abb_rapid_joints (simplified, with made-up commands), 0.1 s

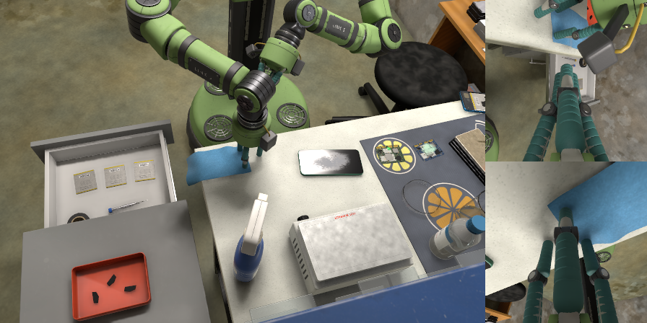R joints 90 36 -96 79 92 -84 43, 555 -195 274, 0 1 -100, 0 -100 -1, 43. L joints 55 9 -69 119 22 -79 135, 453 -152 346, 59 -58 -57, 40 -40 82, 2. Torso joints 561. Camera 1010 -369 1051, -48 17 -86, 25 97 5
T_ROB_R: MoveAbsJ [90.4,35.6,-95.5,78.6,91.8,-84.4,42.9], v10, fine, tool0;
T_ROB_R: g_MoveTo 43.0;
T_ROB_L: MoveAbsJ [54.5,9.4,-69.1,118.9,21.8,-78.5,135.3], v10, fine, tool0;
T_ROB_L: g_MoveTo 1.8;
Set_torso [560.7];

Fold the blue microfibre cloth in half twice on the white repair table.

T_ROB_R: MoveAbsJ [92.1,35.5,-94.5,78.6,92.8,-86.5,42.5], v80, fine, tool0;
T_ROB_L: MoveAbsJ [54.5,9.4,-69.1,119.0,21.7,-78.6,135.3], v10, fine, tool0;
T_ROB_L: g_MoveTo 0.0;
